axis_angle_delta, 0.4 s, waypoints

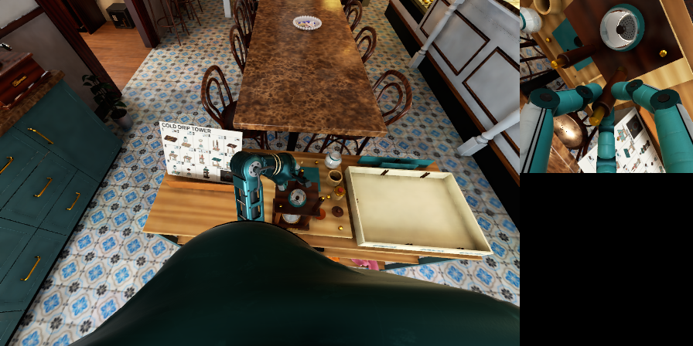R 408 -164 352, 18 -29 -94, -15 93 -32, 14, tips 0 -14 151, 13 8 151, -14 8 151. Base. Head -11 59. Camera 97 -13 934, 51 -10 -85, -19 -98 0

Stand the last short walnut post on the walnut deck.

position: -5.6 2.4 -0.2; rotation: 0.11 0.14 -0.98 3.1; gripper: 2.0; thumb: 0.0 2.4 -1.5; index: -3.4 -1.7 -2.7; middle: 3.4 -1.9 -3.0
base: 0.0 0.0 0.0
